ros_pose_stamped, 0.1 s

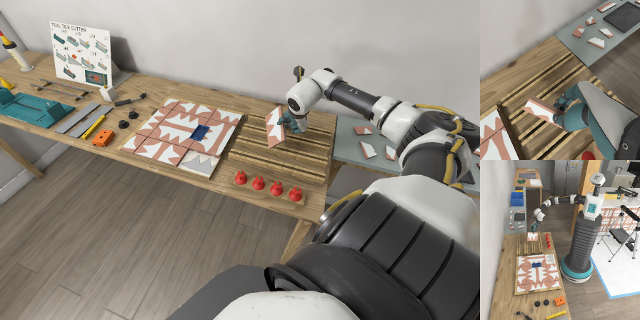R 429 -581 167, 63 15 -76, -38 -80 -47, 5, tips 14 35 124, 24 55 126, 6 56 125, -10 42 56, -22 41 51. Base. Head -40 50. Camera 50 -57 706, 49 -41 -77, -64 -77 0
pose: {position: {x: 0.4291, y: -0.5807, z: 0.1667}, orientation: {x: -0.899, y: 0.266, z: -0.303, w: 0.170}}
gripper: {position: 0.0048}
thumb: {thumb_x: 0.0143, thumb_y: 0.0354, thumb_z: 0.1244}
index: {index_x: 0.0237, index_y: 0.0548, index_z: 0.1262}
middle: {middle_x: 0.0058, middle_y: 0.0556, middle_z: 0.1248}
ring: {ring_x: -0.0099, ring_y: 0.0422, ring_z: 0.0560}
little: {little_x: -0.0217, little_y: 0.0414, little_z: 0.0510}
base: {forward: 0.0000, left: 0.0000, turn_left: 0.000}
head: {pan: -0.698, tilt: 0.871}

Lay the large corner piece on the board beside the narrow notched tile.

pose: {position: {x: 0.4330, y: -0.5560, z: 0.1648}, orientation: {x: -0.826, y: 0.393, z: -0.355, w: 0.196}}
gripper: {position: 0.0000}
thumb: {thumb_x: 0.0168, thumb_y: 0.0552, thumb_z: 0.1174}
index: {index_x: 0.0217, index_y: 0.0442, index_z: 0.1218}
middle: {middle_x: 0.0054, middle_y: 0.0479, middle_z: 0.1211}
ring: {ring_x: -0.0104, ring_y: 0.0417, ring_z: 0.0566}
little: {little_x: -0.0214, little_y: 0.0414, little_z: 0.0509}
base: {forward: 0.0001, left: 0.0000, turn_left: 0.000}
